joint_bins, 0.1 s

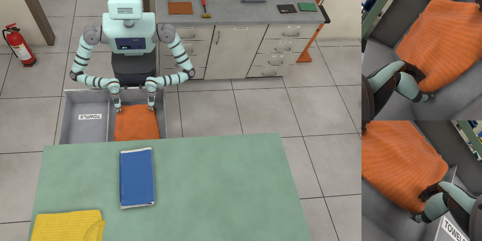R joints 31 36 -49 122 53 -112 101, 383 -116 684, -24 0 -97, 97 1 -24, 38, tips 12 14 104, 18 65 105, 3 64 105. L joints 36 37 -54 122 54 -113 107, 383 105 684, -23 0 -97, -97 -1 23, 38, tips 12 -14 105, 18 -64 105, 3 -65 105. Torso joints 173. Base. Camera 1407 131 2289, -48 10 -87, 9 99 6

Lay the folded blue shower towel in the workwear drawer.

130 129 128 131 138 121 134 119 128 128 128 128 128 128 128 128 128 129 127 130 132 138 119 133 121 128 128 128 128 128 128 128 128 128 128 128 128 128
